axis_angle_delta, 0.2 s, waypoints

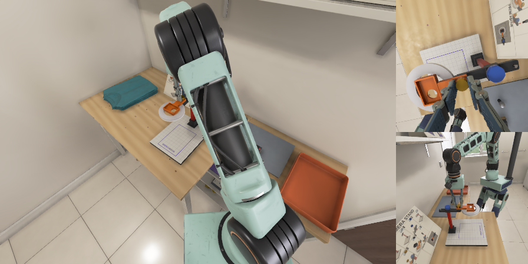R 604 170 291, 1 1 -100, 75 -66 0, 26. Base. Camera -4 130 753, 63 -4 -78, -6 -100 0

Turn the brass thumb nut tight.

position: 0.0 0.0 -0.1; rotation: 0.00 0.05 -1.00 10.4; gripper: 4.2
base: 0.0 0.0 0.0
